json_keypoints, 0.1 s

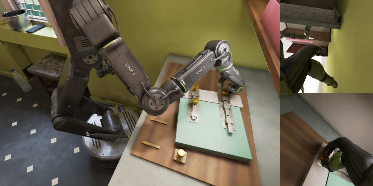R 515 -423 872, -1 1 -100, 79 -61 -1, 19, tips 15 30 124, 24 63 125, 6 63 125, -10 40 64, -21 39 57. L 228 188 798, 62 28 73, -45 89 3, 96, tips 15 12 123, 21 -106 124, 4 -106 125, -13 -107 122, -28 -104 102. Base. Camera -2 -711 1344, 24 65 -72, 92 -38 -3
{"right": {"points": [516.5, -423.1, 991.8, 499.6, -410.7, 872.0, 530.1, -434.3, 871.5], "thumb": [14.9, 29.7, 124.3], "index": [24.2, 63.1, 125.1], "middle": [6.4, 63.3, 124.9], "ring": [-9.7, 40.3, 63.7], "little": [-21.3, 39.2, 57.2]}, "left": {"points": [153.2, 154.2, 709.9, 201.7, 240.2, 799.5, 253.7, 136.6, 795.5], "thumb": [15.0, 12.1, 123.1], "index": [21.1, -105.7, 124.2], "middle": [4.0, -106.3, 125.3], "ring": [-12.5, -106.9, 121.6], "little": [-28.1, -104.4, 102.2]}, "base": [0.0, 0.0, 0.000]}

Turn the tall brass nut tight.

{"right": {"points": [515.7, -424.5, 992.9, 507.3, -415.0, 873.1, 522.9, -430.9, 872.8], "thumb": [19.8, 68.5, 105.0], "index": [20.4, 43.9, 117.3], "middle": [5.2, 44.7, 115.6], "ring": [-9.7, 40.3, 60.7], "little": [-20.2, 39.7, 55.8]}, "left": {"points": [153.3, 154.2, 709.8, 201.8, 240.1, 799.4, 253.8, 136.5, 795.5]}}
